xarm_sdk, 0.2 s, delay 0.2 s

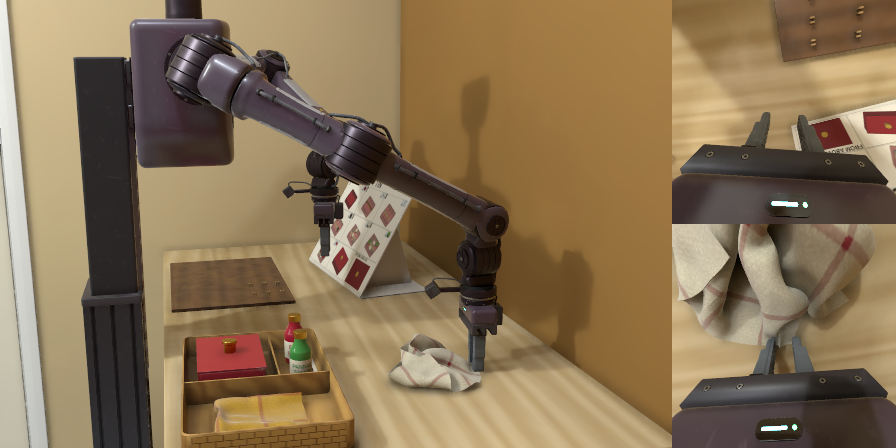R 566 -268 13, 0 0 -100, 15 99 0, 23. L 374 219 136, 0 0 -100, 25 97 0, 39. Base. Camera 5 -1583 573, 21 96 -20, 98 -22 -1
right.set_servo_cartesian([566.4, -267.7, 13.2, 180.0, -0.1, 171.3])
right.set_gripper_position(180)
left.set_servo_cartesian([374.2, 219.0, 136.1, -179.9, 0.3, 165.4])
left.set_gripper_position(300)
base.move(0.0, 0.0, 0.0)

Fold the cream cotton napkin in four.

right.set_servo_cartesian([565.3, -274.1, 11.1, 180.0, -0.1, 171.4])
right.set_gripper_position(118)
left.set_servo_cartesian([374.3, 218.9, 136.2, -179.9, 0.3, 165.4])
base.move(-0.2, 0.0, 0.0)
